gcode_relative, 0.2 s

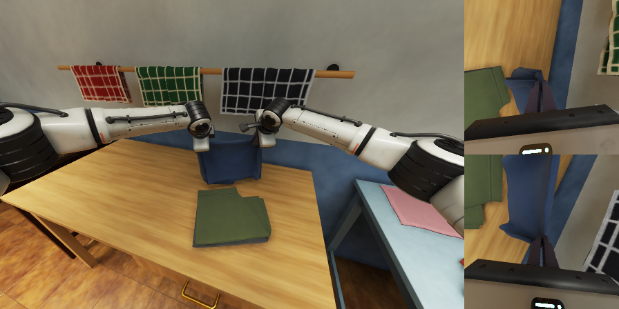R 760 -100 1078, 70 9 -71, 70 9 71, 6. L 731 116 1078, 70 10 -71, 70 10 71, 6. Base. Head 0 32. Camera 160 0 1388, 85 0 -53, 0 -100 0

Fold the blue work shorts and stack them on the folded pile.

T1 G91 G1 X2.1 Y0.5 Z-9.9 A-0.1 B-2.2 C-0.1 S6.1
T2 G91 G1 X2.3 Y0.1 Z-9.6 A0.3 B-2.4 C0.0 S4.9
